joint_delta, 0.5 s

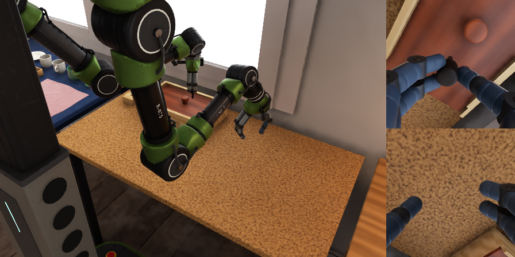R joints 9 3 112 -17 -81 -153, 512 -317 152, -2 5 -100, -78 62 4, 59, tips 0 -39 146, 12 37 146, -12 37 146. L joints -26 29 77 -30 -84 -127, 635 12 162, -5 -2 -100, 86 50 -5, 11, tips 0 14 145, 12 -14 146, -12 -15 146. Torso joints 677. Base. Camera -377 -662 863, 67 44 -60, 55 -83 0

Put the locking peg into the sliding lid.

R500500500501500500501t500500500i500500500m500500500 L427592305472552618489t500489495i500510496m500509496 B500500500
